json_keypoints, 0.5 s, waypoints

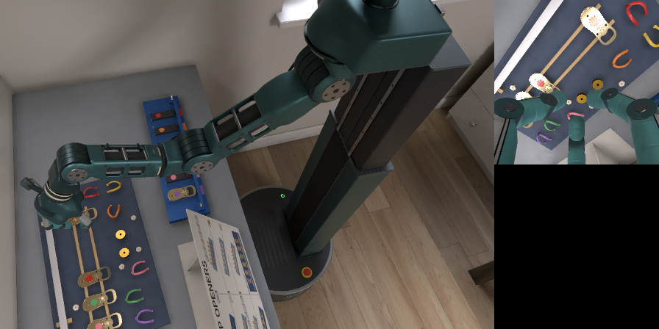R 680 71 205, 0 0 -100, -94 -34 0, 26, tips 0 -21 152, 19 11 153, -18 10 153. Base. Camera 419 488 1135, -19 -46 -87, -97 24 9
{"arm": {"points": [679.5, 70.8, 324.7, 701.4, 78.6, 204.8, 658.5, 63.0, 204.7], "thumb": [0.0, -21.0, 152.3], "index": [18.6, 10.7, 152.7], "middle": [-18.1, 10.5, 152.8]}, "base": [0.0, 0.0, 0.000]}

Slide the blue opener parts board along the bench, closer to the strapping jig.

{"arm": {"points": [679.7, 70.2, 196.5, 701.7, 78.0, 76.5, 658.5, 62.3, 76.4], "thumb": [0.0, -21.2, 152.9], "index": [18.3, 11.1, 153.0], "middle": [-18.6, 10.3, 152.9]}}
